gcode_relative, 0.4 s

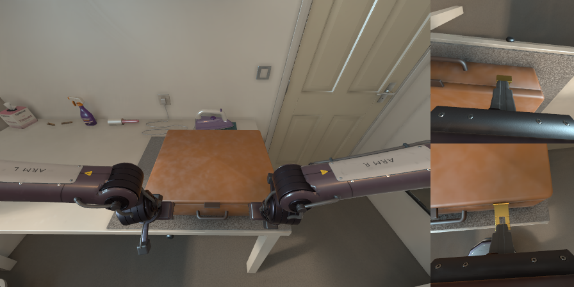R 409 -156 159, 39 -1 -92, -1 -100 0, 0. L 411 180 160, 39 0 -92, 0 100 0, 0. Base. Head 0 40. Camera 140 0 705, 76 0 -65, 0 -100 0

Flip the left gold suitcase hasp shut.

T1 G91 G1 X0.0 Y0.1 Z-9.1 A-0.1 B-1.0 C-0.1 S0.0
T2 G91 G1 X-0.1 Y0.6 Z-9.0 A0.0 B-1.2 C0.0 S2.8
